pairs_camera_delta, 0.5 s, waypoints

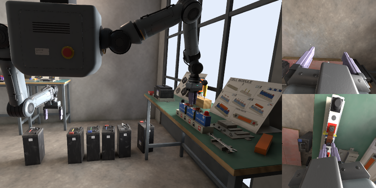R 317 50 1043, -4 98 19, 84 -7 54, 16. L -643 173 1242, -4 98 19, 100 2 7, 94. Base. Camera 1175, 3 -98 -19

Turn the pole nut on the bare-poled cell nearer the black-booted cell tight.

R: position x=+3 y=+0 z=+7 rotation rx=+2.2 ry=-64.5 rz=-12.2 | L: position x=+0 y=+0 z=+0 | base forward=+0 left=+0 turn_left=+0.0
